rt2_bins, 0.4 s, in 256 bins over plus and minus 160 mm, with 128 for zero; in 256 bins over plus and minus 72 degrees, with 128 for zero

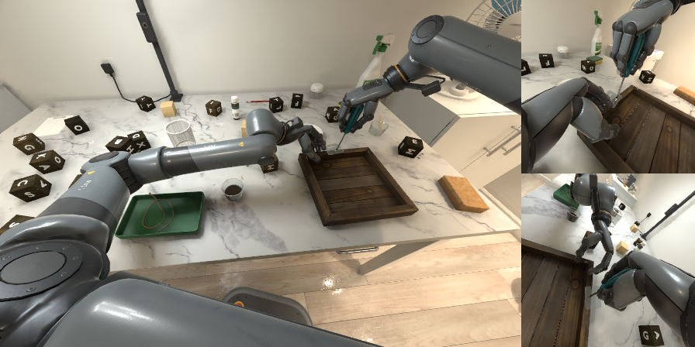R 620 -147 133, -1 -1 -100, 6 100 -1, 1, tips 24 36 122, 25 62 125, 6 46 119, -14 43 56. L 561 -74 65, -14 -71 -69, -98 22 -3, 34, tips 17 -22 124, 26 -72 125, 6 -72 124, -15 -72 121. Base. Head 13 50. Camera 123 17 441, 63 14 -76, 22 -98 0

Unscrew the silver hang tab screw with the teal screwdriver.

0 125 129 127 128 128 55 253 128 128 128 128 128 128 128 128 128 128 128 128 128 128 128 128 128 128 163 128 128 128 128 128 128 128 128 128 128 128 128 128 128 128 128 128
